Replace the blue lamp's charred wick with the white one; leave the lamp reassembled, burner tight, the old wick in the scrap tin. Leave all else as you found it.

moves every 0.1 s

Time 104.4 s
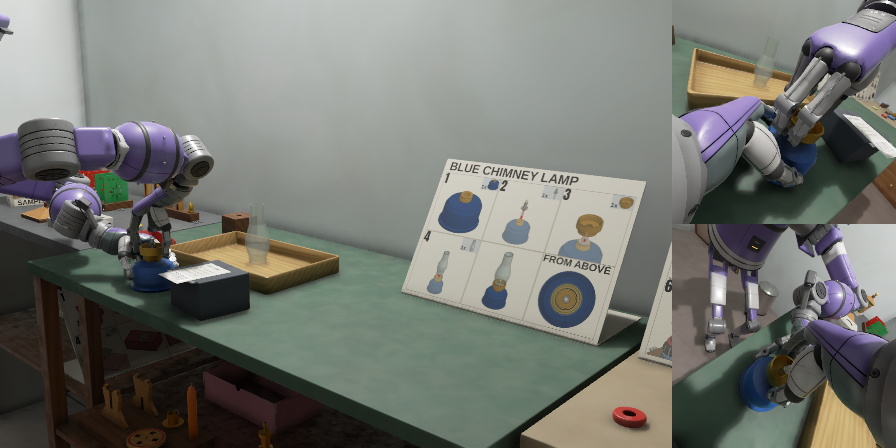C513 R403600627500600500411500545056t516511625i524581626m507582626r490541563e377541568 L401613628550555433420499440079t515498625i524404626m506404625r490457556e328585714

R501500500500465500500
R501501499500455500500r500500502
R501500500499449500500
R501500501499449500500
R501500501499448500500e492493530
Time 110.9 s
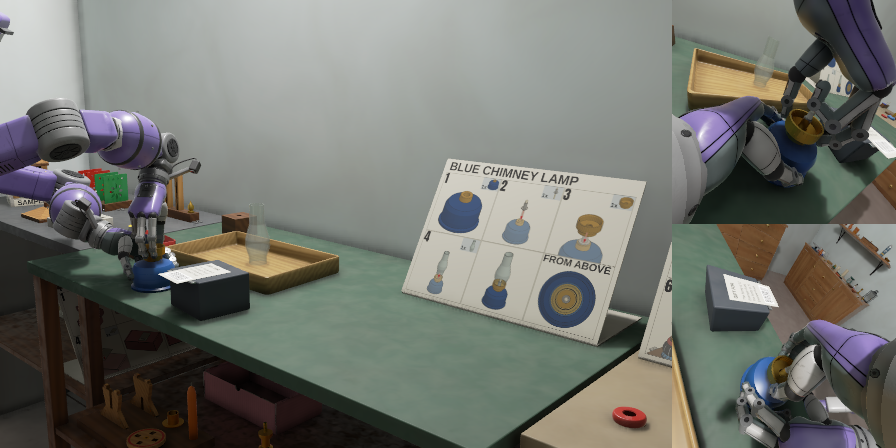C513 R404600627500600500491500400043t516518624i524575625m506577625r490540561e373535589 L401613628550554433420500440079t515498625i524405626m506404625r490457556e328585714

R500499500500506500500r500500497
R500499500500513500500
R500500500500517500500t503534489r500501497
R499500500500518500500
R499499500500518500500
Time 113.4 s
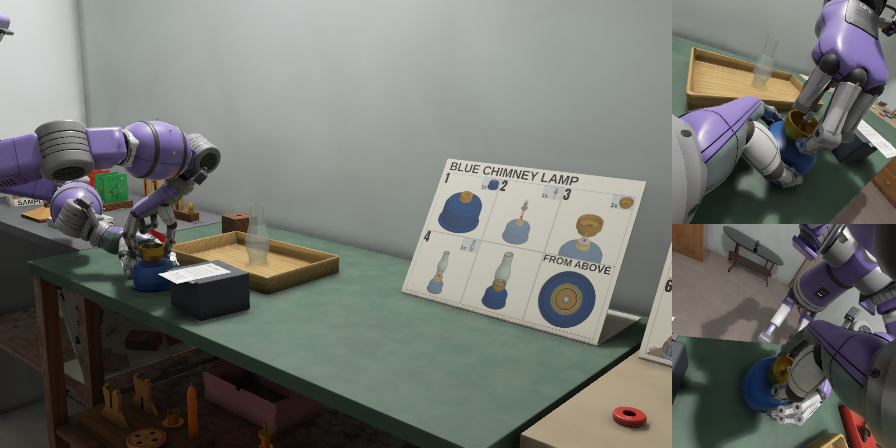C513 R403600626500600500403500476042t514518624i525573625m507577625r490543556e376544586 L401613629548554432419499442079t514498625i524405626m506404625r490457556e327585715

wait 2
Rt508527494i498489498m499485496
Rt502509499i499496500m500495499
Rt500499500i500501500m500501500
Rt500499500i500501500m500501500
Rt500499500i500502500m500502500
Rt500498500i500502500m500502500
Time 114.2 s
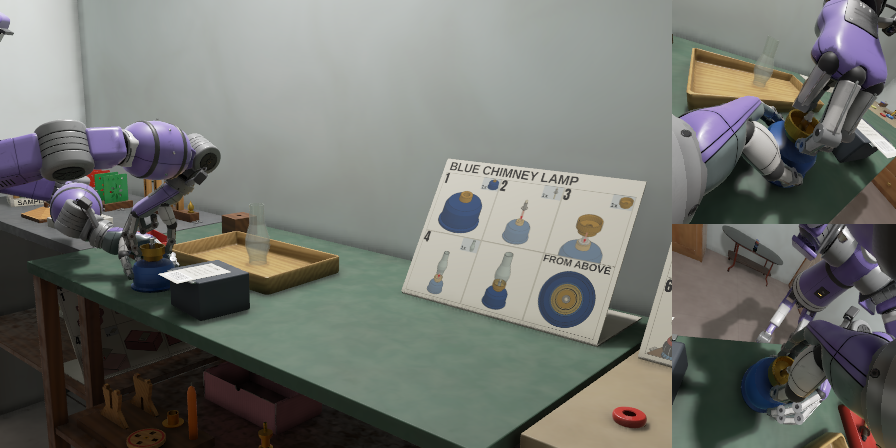C513 R403600626500600500403500477047t514516624i525575625m507579626r490543556e376544586 L401613629549554432419499441079t515498625i524405626m506404625r490457556e327585715

Rt500494500i500505500m500505500r500499502
Rt501495500i499507500r500499505
Rt501497500i499504500m499502500r500499505
Rt501500500m499499500r500499506 Lt505463496
R500500500500498500500t501499500i500502500m500501500r500499505
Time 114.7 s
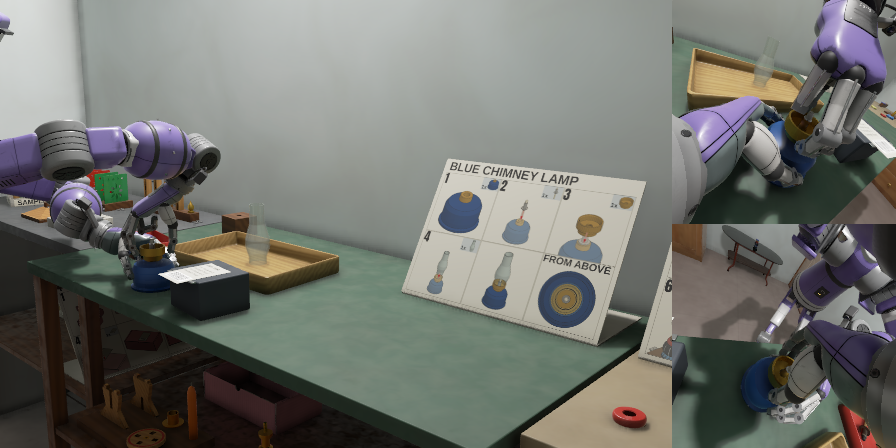C513 R403600626500600500403500477057t514511624i524581625m506583626r490541561e376544586 L401613629549554432419499441079t515498625i524405626m506404625r490457556e328585715

R500500500500488500500m500501500r500499504
R500500500500475500500i500502500
R501500501500462500500
R501500501500453500500r500500501e494489514
R500500501500448500500 Lt502463496
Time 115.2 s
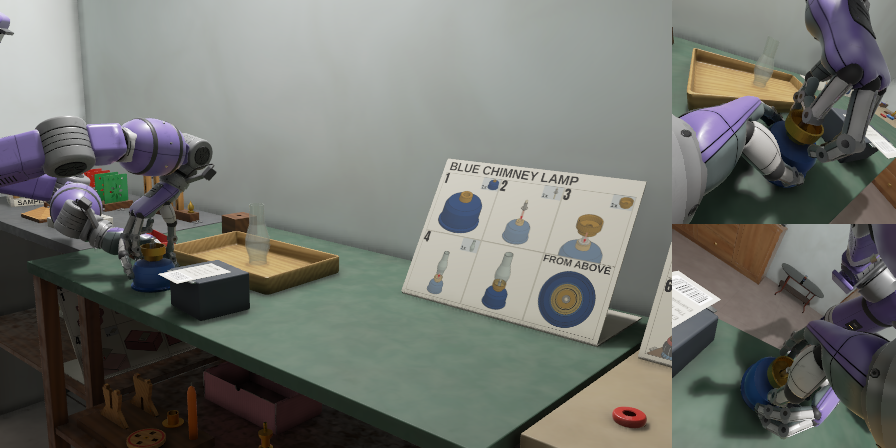C513 R404600626500600500428500430059t515510624i524583625m506584626r490540565e374541592 L402613629549554432419499441079t516499625i524405626m506404625r490457556e328585715

R500500501500447500500
R501499501500447500500
R501499501500447500500e495478486
R500500501500447500500
R500500500500448500500
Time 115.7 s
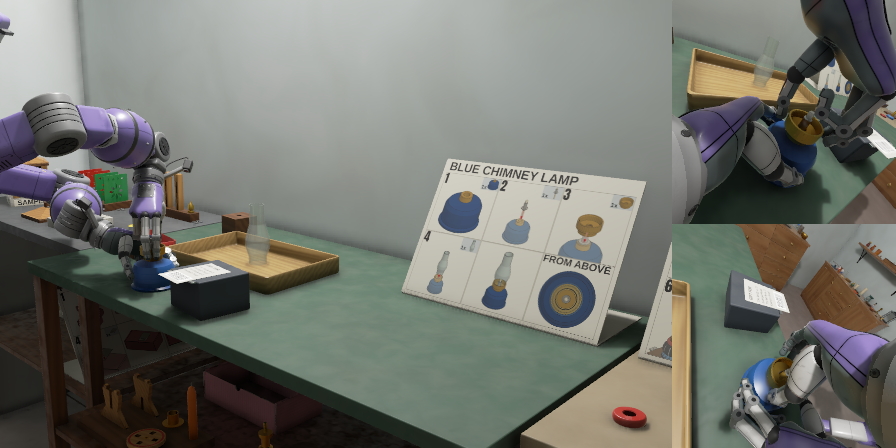C513 R404600627500600500520500402059t515510624i524583625m506584626r490540566e372531586 L401613629549554432419499441079t515499625i524405626m506404625r490457556e328585715

R500500501500448500500
R499500501500448500500e501495463
R498500501500456500500e503504462
R499499500500466500500e504511466
R500497500500481500500
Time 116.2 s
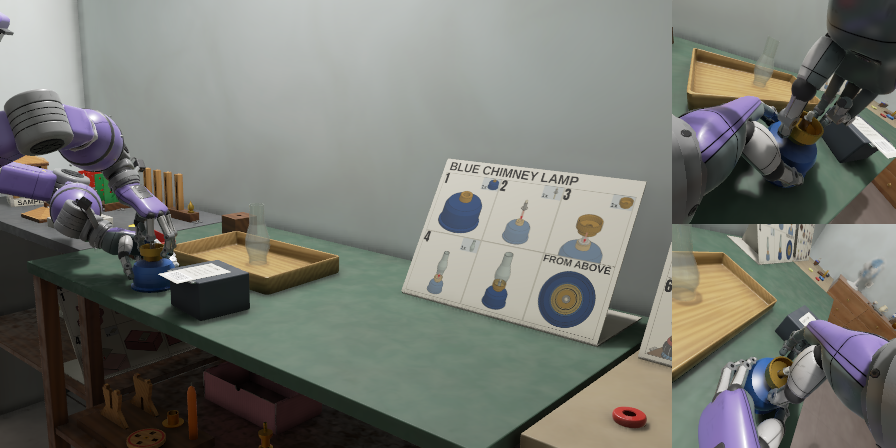C513 R404600627500600500587500451059t515510624i524583625m506584626r490540566e373530568 L401613629549554432419499441079t515499625i524405626m506404625r490457556e328585715

R500493500500493500500
R501485502
R503479503501500500500t500503500i500497500m500497500
R509475506503499499500t500504500i499498500m500498500
R517474511505498498500t501515499i499493500m500493499r500500498
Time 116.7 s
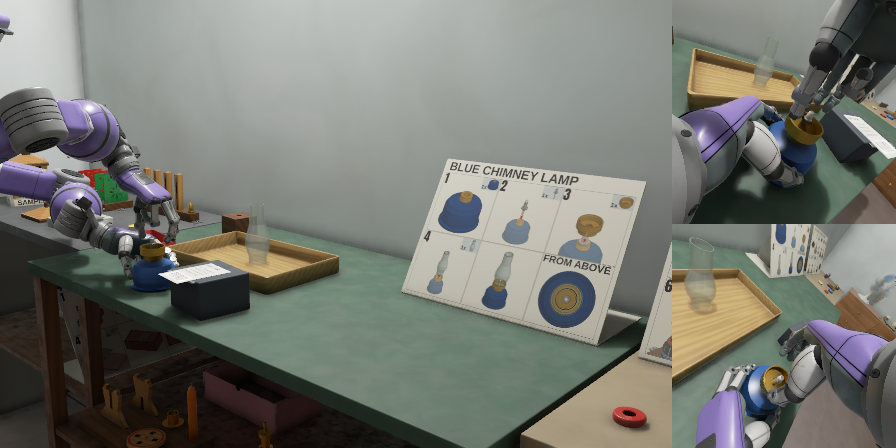C513 R406591629501600502591500458055t515512624i524582625m506582626r490540566e371528565 L401613629549554432419499441079t515499625i524405626m506404625r490457556e328585715

R527477518507497497500t500501500i500499500m500499500r500499500
R535481523509495496500t500511499i500493500m500493499r500500499
R541484526511494495500t499495500i500501500m500501500r500500501 Lt502463496
R543487526512494495500i500501500
R544489526513494495500
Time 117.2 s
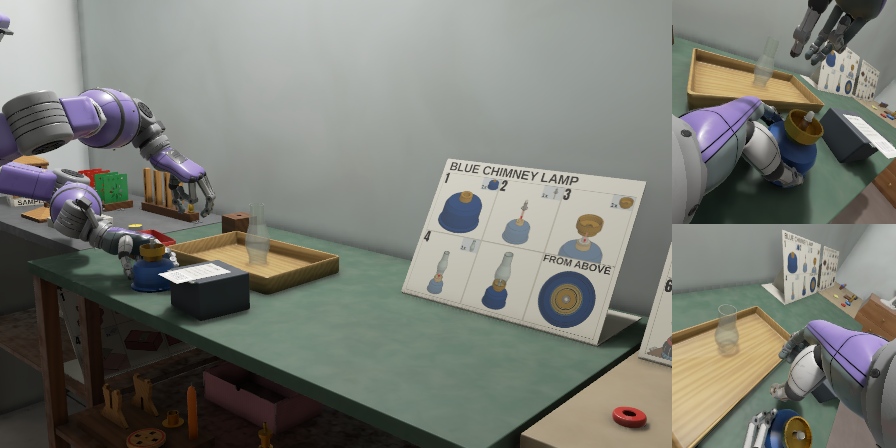C513 R422581640506598517594501465044t515519624i523577626m506578625r490540565e373530569 L401613629549554432419499441079t515499625i524405626m506404625r490457556e328585715

R544490527514493495500m500501500
R543491527515493495500
R541493527514494495500
R534495523512495496500
R526496519510496496500
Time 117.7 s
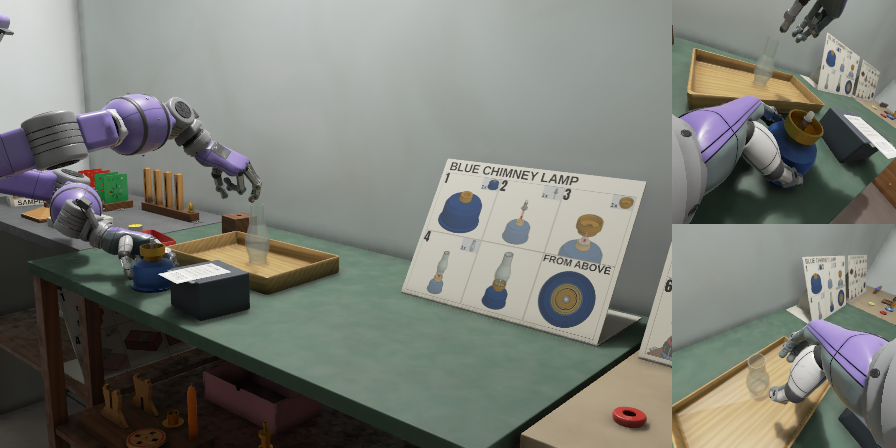C513 R446576656509590543597501477050t515514624i524579625m506580625r490540566e376539578 L401613629549554432419499441079t515499625i523405626m506404625r490457556e328585715

R517498513507498497500
R509499508504499498500
R504500504
hold
hold
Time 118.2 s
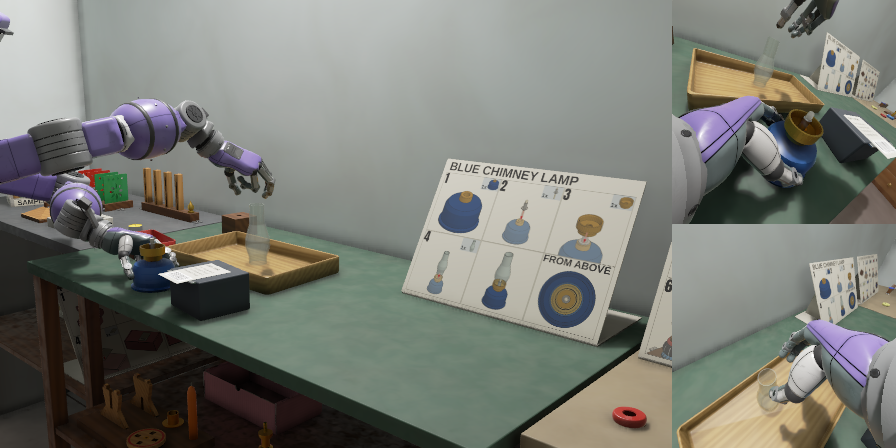C513 R452575661511587549598500480050t515514624i524579625m506580625r490540566e376541582 L401613629549554432419499441079t515499625i523405626m506404625r490457556e328585715

hold
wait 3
R500503501
R501507503
R502513507
R502517509
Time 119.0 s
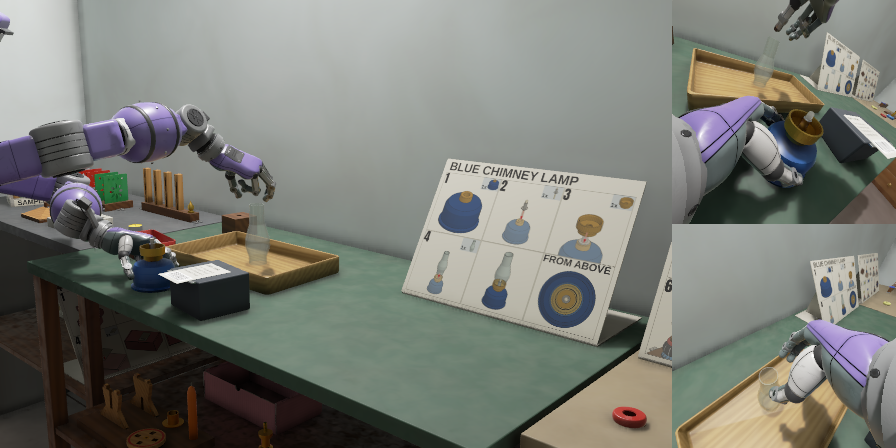C513 R452578662511587549598500479050t515514624i524579625m506580625r490540566e376543583 L401613629549554432419499441079t515499625i523405626m506404625r490457556e328585715

R502520510500501501500
R503519509
R502516509
R501512507t500503500i500497500m500498500
R500508504t500509500i500492500m500492500
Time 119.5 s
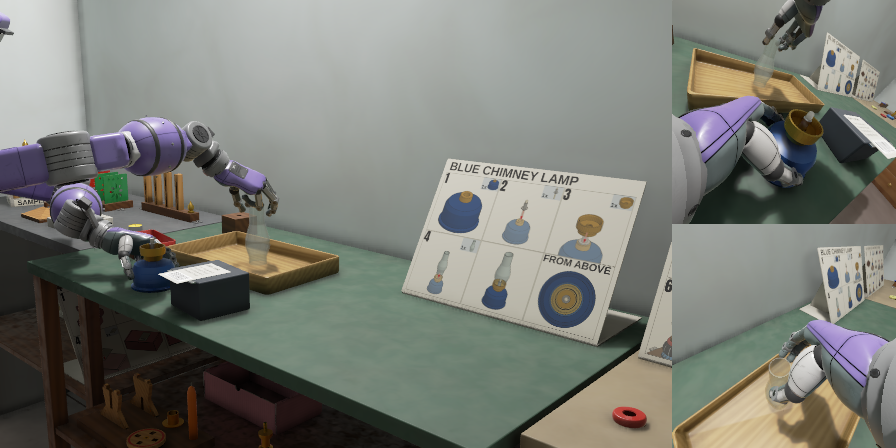C513 R453587667510587549598501479049t515515624i524579625m506579625r490540566e376548589 L401613629549554432419499441079t515499625i523405626m506404625r490457556e328585715

R501504502t500512500i500488500m500488500
Rt500511500i500488500m500488500
R500500500t500510500i500488500m500488500
Rt500501500i500499500m500500499
Rt501506498i499499498m500500498r500500499
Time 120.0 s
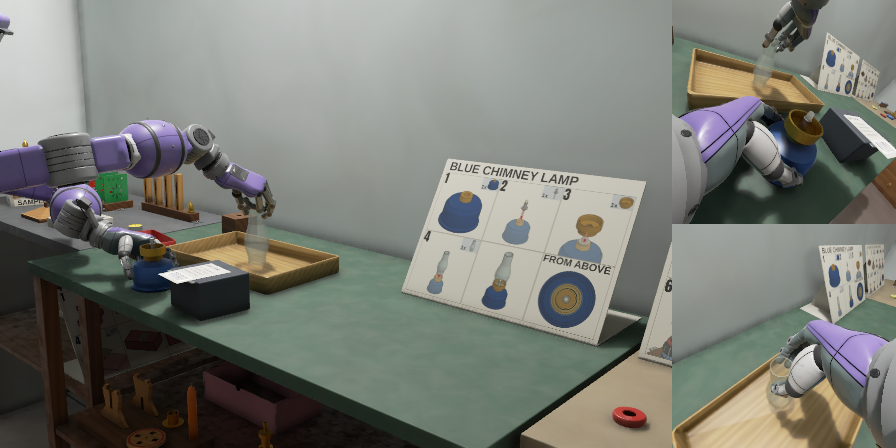C513 R453588667510587549598500479030t515522625i524567626m507568626r490540566e376548590 L401613629549554432419499441079t515498625i523405626m506404625r490457556e328585715

Rt501512497i499498498m500499498r500500497
Rm500496498
Rt501511498i499493499m500494499r500500497
Rr500500497
hold
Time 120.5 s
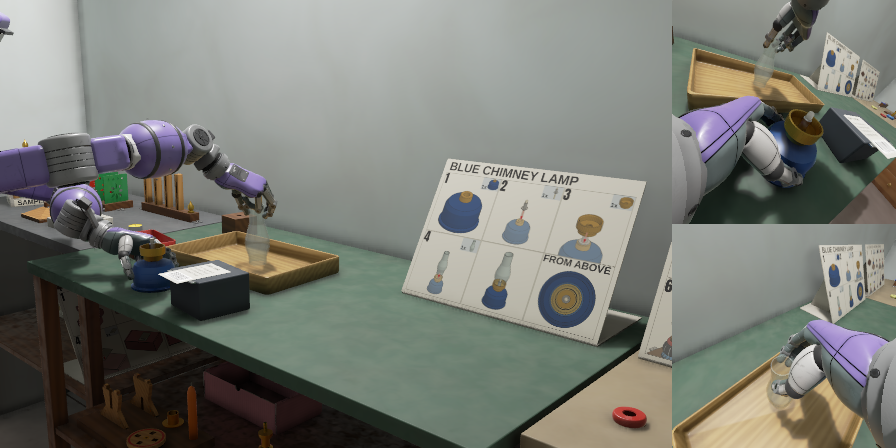C513 R453588667510587549598500479030t515524624i524568626m507569625r490540562e376549590 L401613629549554432419499441079t515499625i523405626m506404625r490457556e328585715

Rr500500497
R500498500
R500495500r500501497
R500489500
R500484500
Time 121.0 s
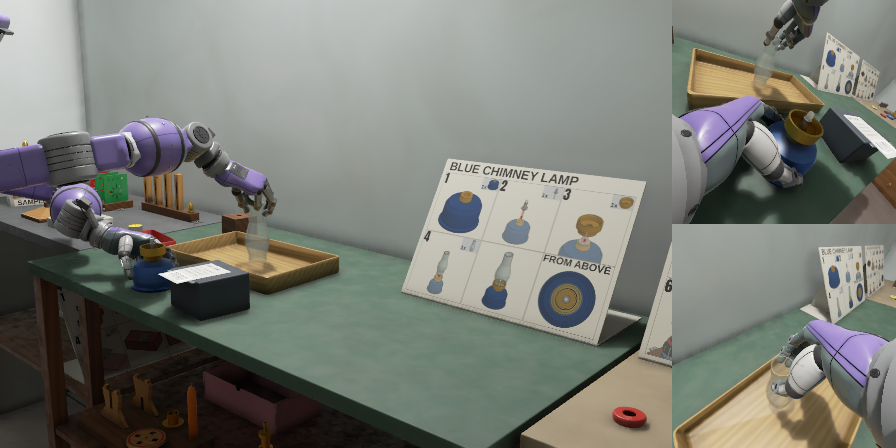C513 R453586667510587549598500479030t515524624i524568626m507569625r490541558e376548590 L401613629549554432419499441079t515499625i523405626m506404625r490457556e328585715

R499479500r500501498
R499478501
R500480500
R500487500
R500493500
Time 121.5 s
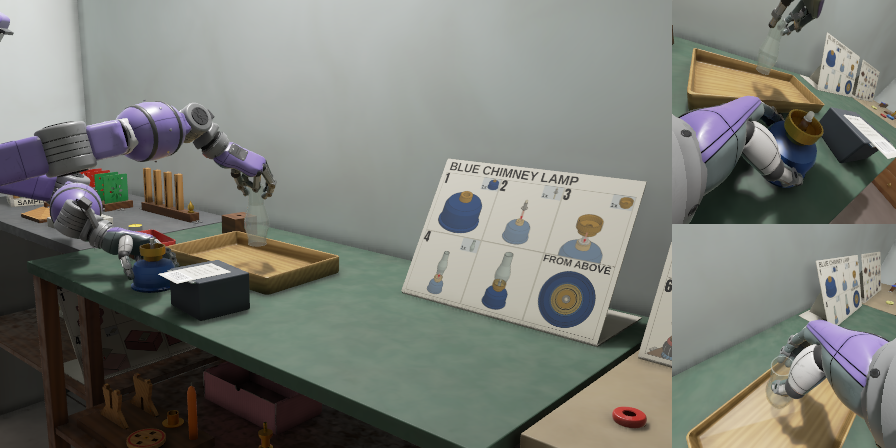C513 R453577667510587549598500479030t515524624i524568626m507569625r490542556e375543592 L401613629549554432419499441079t515499625i523405626m506404625r490457556e328585715

hold
hold
hold
R497498497500499500500
R493496493501498500500
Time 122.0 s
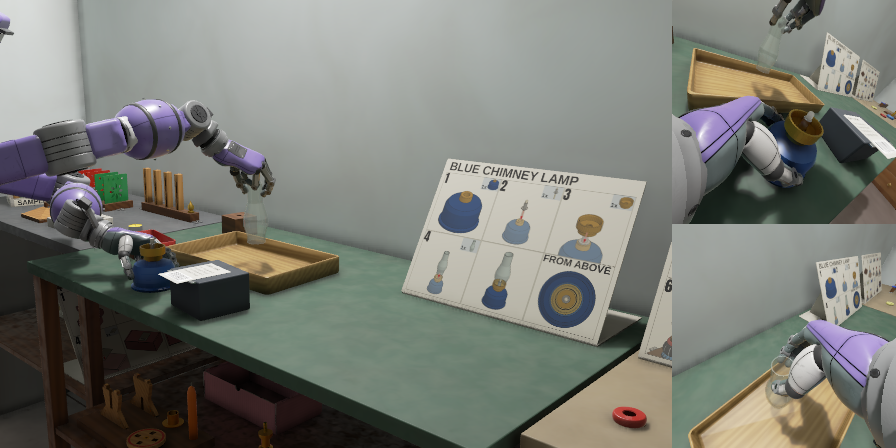C513 R452575667510587549598500480030t515524624i524568626m507569625r490542556e375543591 L401613629549554432419499441079t515499625i523405626m506404625r490457556e328585715

R486492487501496500500e502489469
R478488481501494500500e501485458
R472484475502493500500
R468481471502492500500
R465479469502493500500
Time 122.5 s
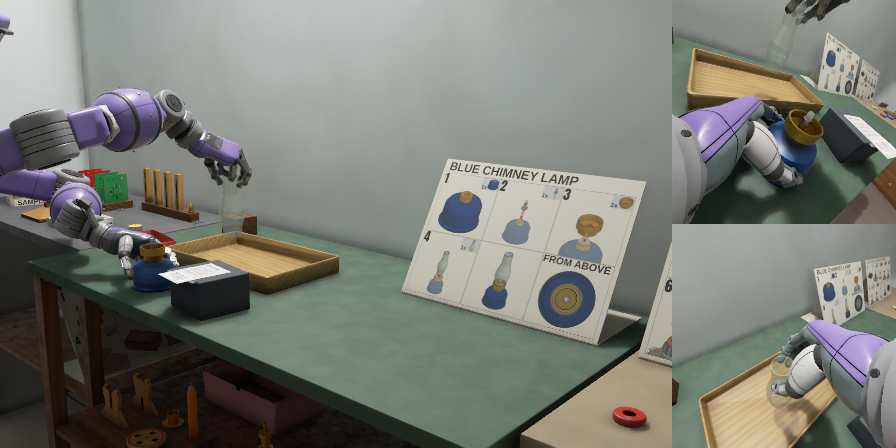C513 R439567654505585553600500491030t515524624i524568626m507569625r490542556e375536568 L401613629549554432419499441079t515499625i523405626m506404625r490457556e327585715

R465480469502495500500
R464481469503497500500
R463483468503500501500
R463486467502503501500e486501461
R462489467502506501500e488509465
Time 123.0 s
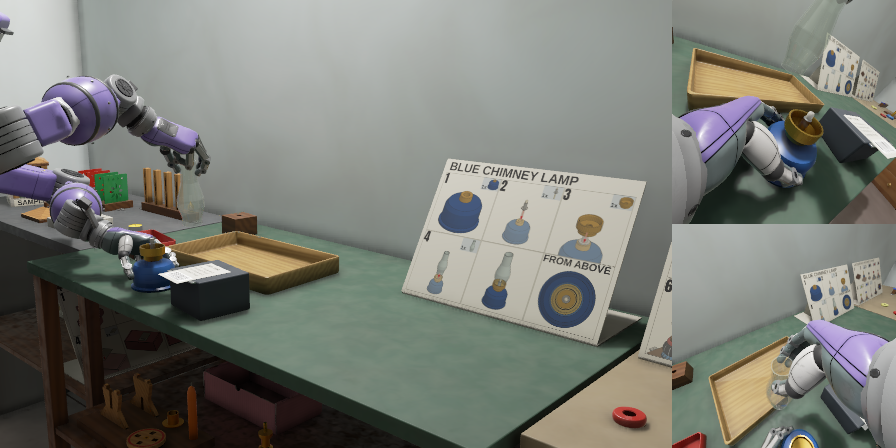C513 R419558637506582557600500490030t515524624i524568626m507569625r490542556e369534544 L401613629549554432419499441079t515499625i523405626m506404625r490457556e327585715

R462494469503508500500e488511469
R465499471502509500500e487507473
R470502475502510500500e491509481
R476506481501509501500e495510486
R484511488500506501500
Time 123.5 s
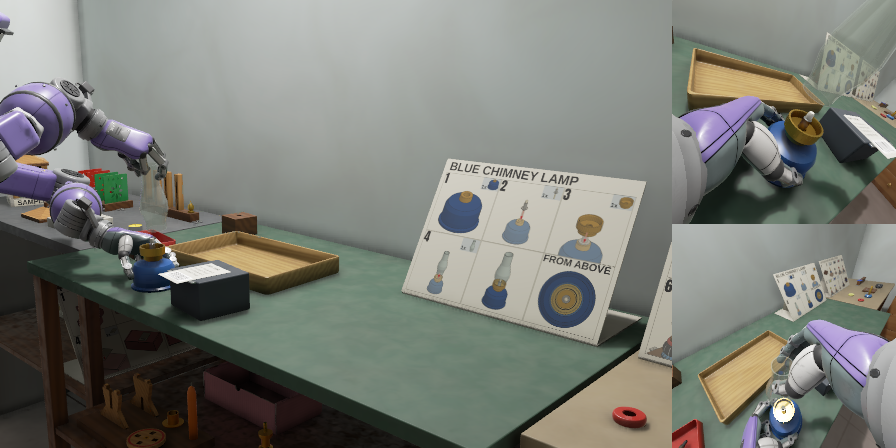C513 R404559625515580558597500475030t515524624i524568626m507569625r490542556e363540530 L401613629549554432419499441079t515499625i523405626m506404625r490457556e327585715

R491512493500503500500 Lt503464496i500518501m499519499
R496513497
R499511499500500501500
R500508500
R500506500
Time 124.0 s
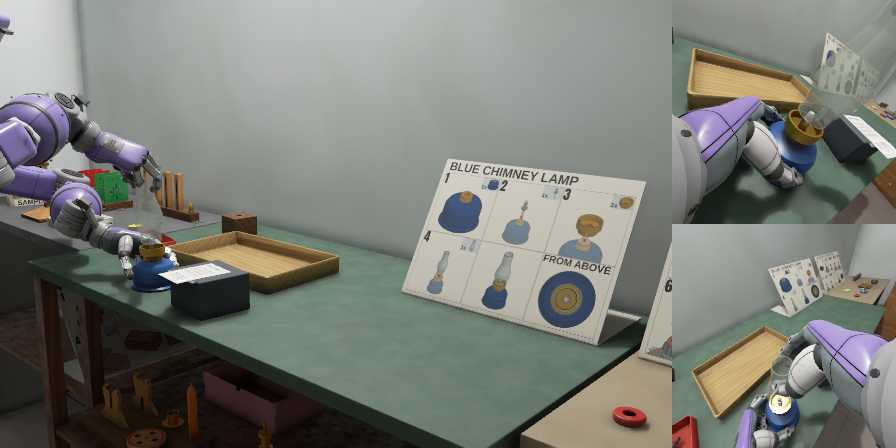C513 R402565623516580558596500472030t515524624i524568626m507569625r490542556e363542528 L401613629549554432419499441079t515499624i524405626m506404625r490457556e327585715

hold
hold
hold
hold
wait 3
R500501500
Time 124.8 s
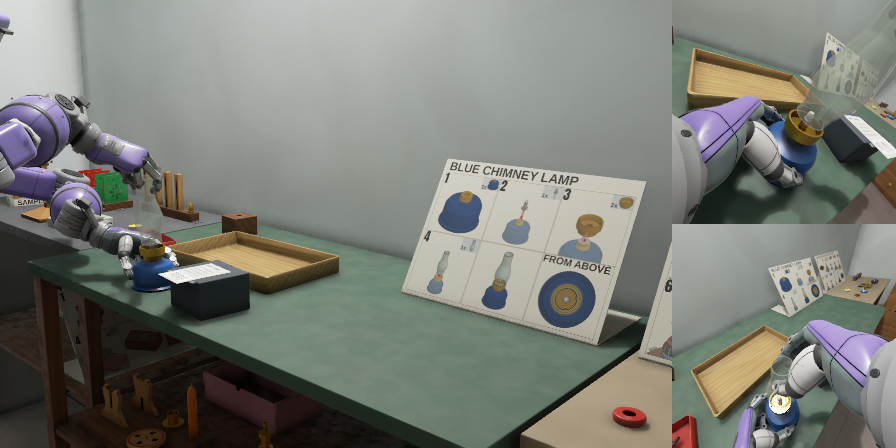C513 R402565623516580558596500473030t515524624i524568626m507569625r490542556e363543528 L401613629549554432419499441079t515499624i524405626m506404625r490457556e327585715

R500503501501501499500
R500505501502501499500
R500504500
R500503499
R499503498
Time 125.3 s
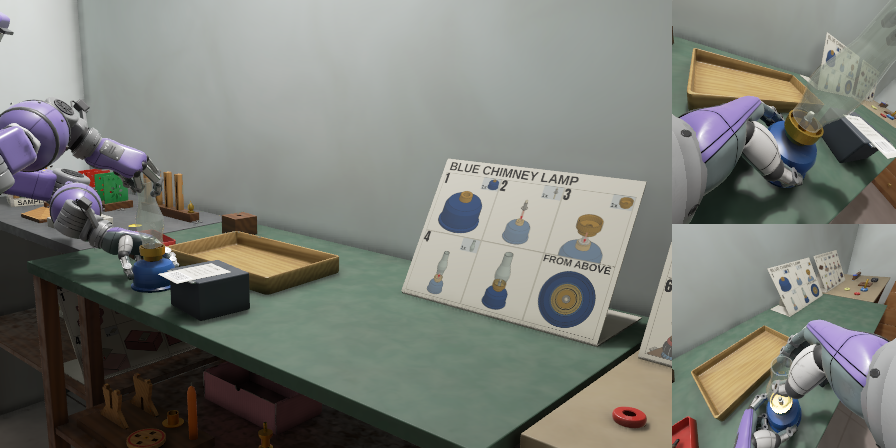C513 R402567623517579559596500472030t515524624i524568626m507569625r490542556e363544528 L401613629549554432419499441079t515499624i524405626m506404625r490457556e327585715

R500503499499500501500
R501502502497500501500
R501501505495500501500i500495499m499494498r500501500
R501501506495500501500
R502502506496500502500
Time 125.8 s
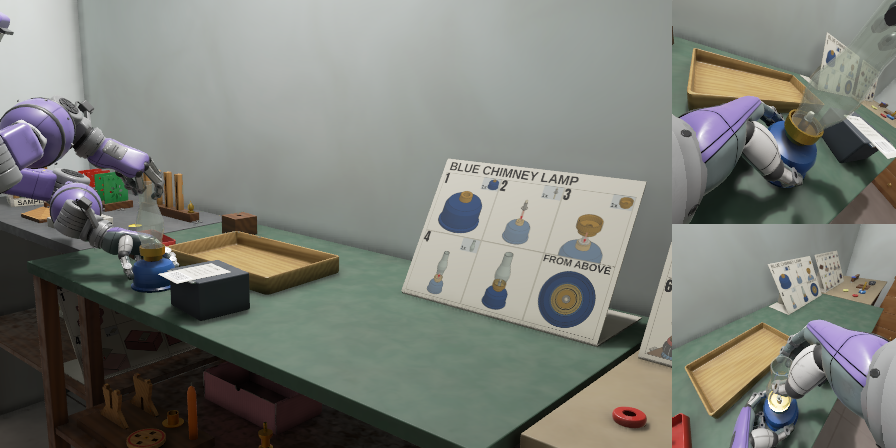C513 R402569624516583554596500472029t515524624i524568626m506569625r490543556e365543531 L401613629549554432419499441079t515499624i524405626m506404625r490457556e327585715

R502502505496500502500
R502502505496500501500
R501503505496500500500
R501503504497500501500
R501503503497500501500
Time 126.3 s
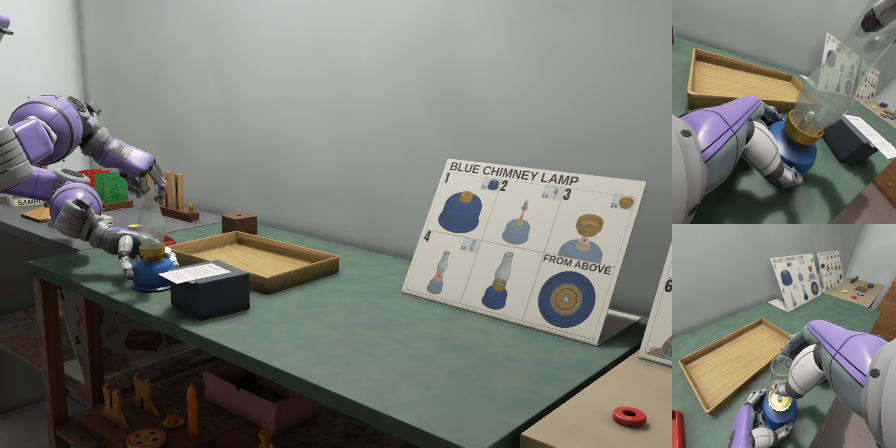C513 R403570627514587548596501472029t515524624i524568626m506569625r490543556e367541536 L401613629549554432419499441079t515499624i524405626m506404625r490457556e327585715

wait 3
R500501500t500507498i499497499m500497499 Lt502478500i500511501m500511500
Rt500501500i500499500m500499500 Lt500496500i500502500m500502500
Rt500499500i500501500m500501500 Lt500501500i500499500m500499500
Rt500499500i500502500m500502500 Lt500501500i500498500m500499500
Rt500498500i500503500m500503500 Lt500501500i500498500m500498500
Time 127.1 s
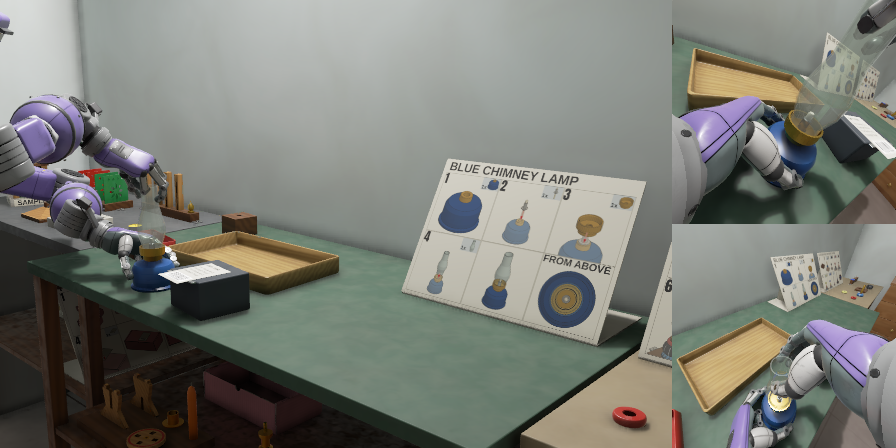C513 R403571627514587547596500472033t516522624i524569626m506570625r490543556e368541537 L401613629549554432419499441084t514502624i524403625m506403625r490457556e327585715

Rt500498500i500503500m500503500 Lt501501500i500498500m500498500
Rt500496500i500505500m500503500r500499503 Lt501506500i500497500m500494500r500501503
Rt500497500r500498506 Lt501506500i500497500m500496500r500501505
Rt500499500m500502500r500497507 Lm500499500r500501505
Rr500499506 Lt500501500r500501506
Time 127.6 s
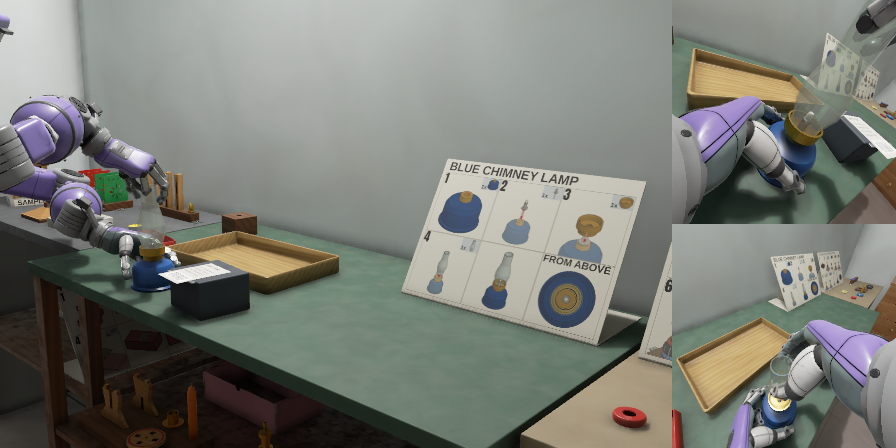C513 R403571627514587547596500472041t515519624i524575626m506574625r490541561e368541537 L401613629549554432419499441095t515508624i524399625m506398625r490458560e327585715

Rr500499504 Lr500501505
Lm501500500r500501504
Rr500500502
hold
R500499500t500496500i500504500m500504500 L499500501t500503499i500496499m500496500
R499497499t500495500 L498499503t500504499i500495499m500495500r500500501
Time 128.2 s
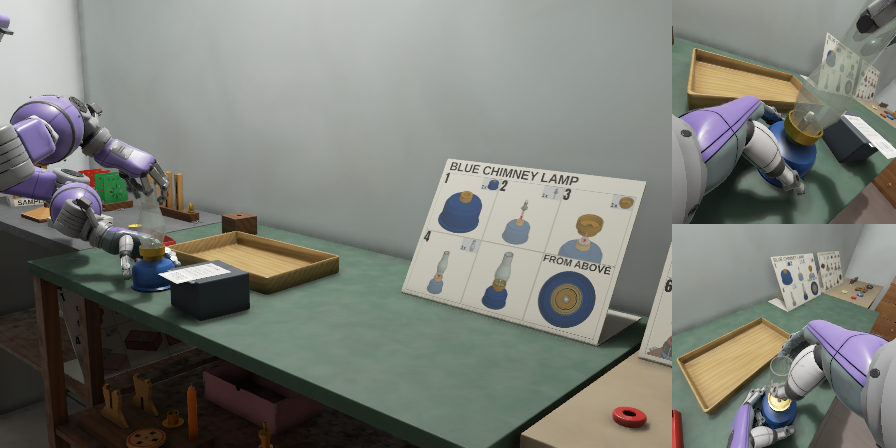C513 R403571627514587547596500472042t515519624i524576626m506576625r490540566e368541537 L401613629549554432419499441096t515508624i524398625m507398625r490459565e327585715

R499492496m500504500 L496497506
R498486492 L493493510
R497480488 L490488514
R495475483 L487483518
R495474478 L486479521e484482521
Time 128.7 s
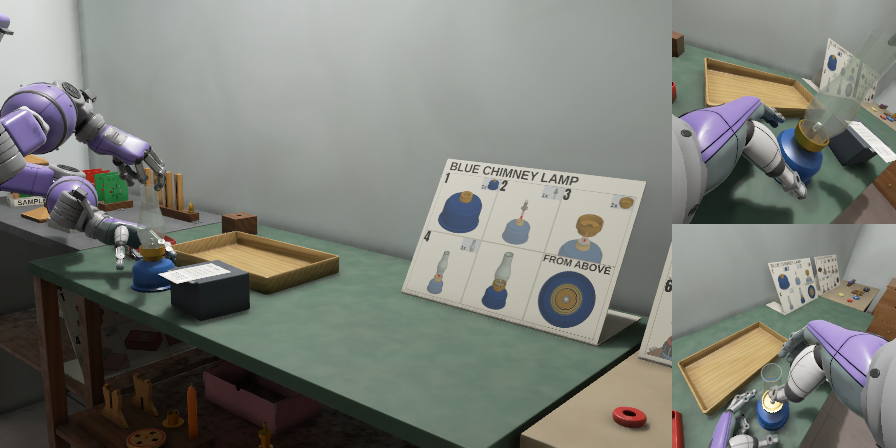C513 R401562622514587547596500472050t515514624i524579626m506580625r490540566e364538533 L397608635549554432419499441096t515512623i524395624m507394625r490459566e322582721

R494475472e487502480 L485476525e481478523
R494479466 L486476529e475479524
R493484462 L487479533e468482525
R493487458e479514472 L487482538e462483524
R492490457e478517473 L487485541e457483524
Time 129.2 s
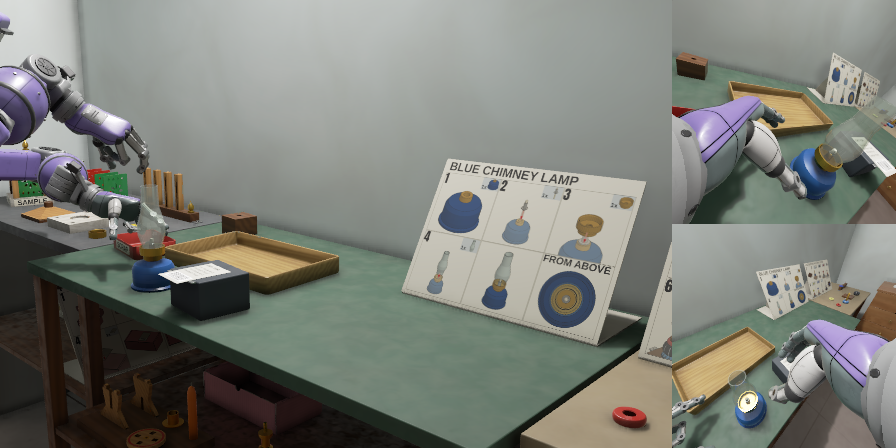C513 R398552603514587547596500472050t515514624i524579626m506580625r490540566e355542519 L389596652549554432419499441096t515512623i524395624m507394625r490459566e307572734

R494492460 L489487540e458484519
R495492466 L491490535
R496494475 L494493526
R498497484 L496496516
R499499492 L498497509
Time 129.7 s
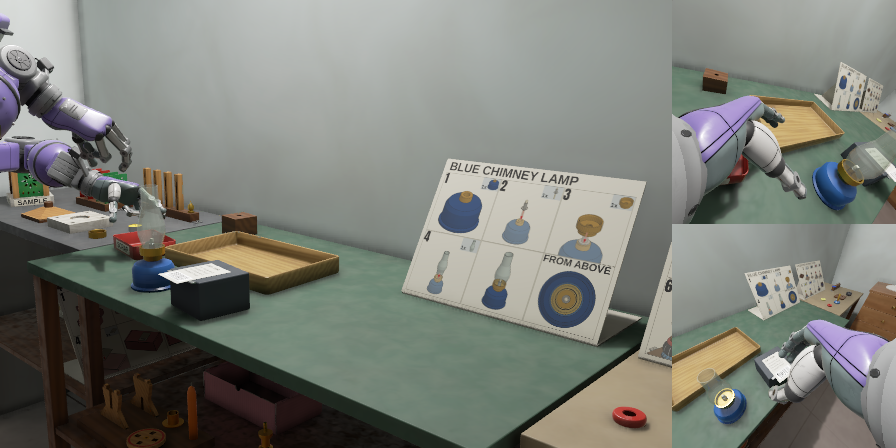C513 R395548587514587547596500472050t515514624i524579626m506580625r490540566e345547509 L385591668549554432419499441096t515512623i524395624m507394625r490459566e289566741

R500499497
hold
hold
hold
hold
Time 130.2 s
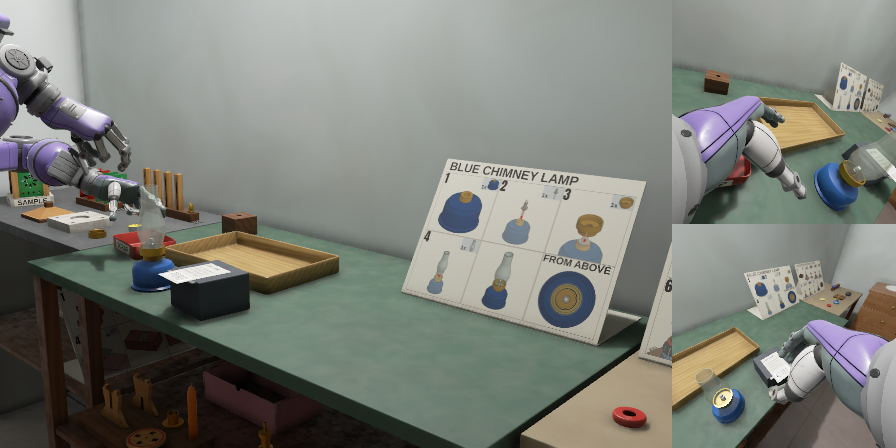C513 R395548586514587547596500472050t515514624i524579626m506580625r490540566e345547509 L384591669549554432419499441096t515512623i524395624m507394625r490459566e289566741

hold
hold
hold
hold
hold
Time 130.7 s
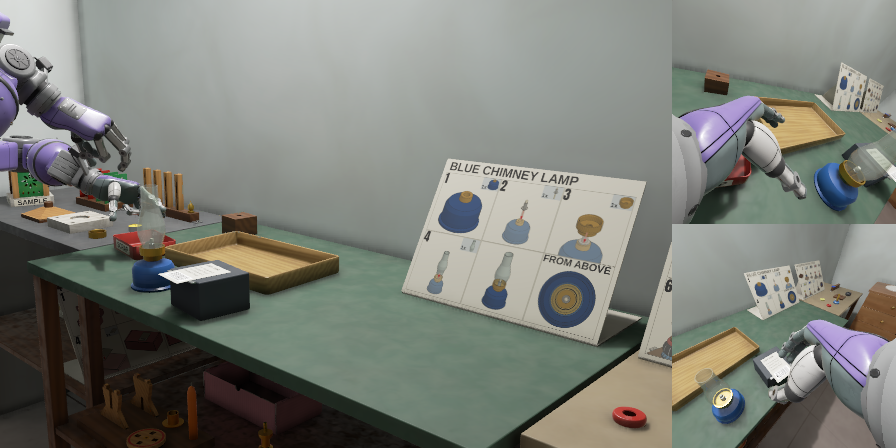C513 R395548586514587547596500472050t515514624i524579626m506580625r490540566e345547509 L384591669549554432419499441096t515512623i524395624m507394625r490459566e289566741

done
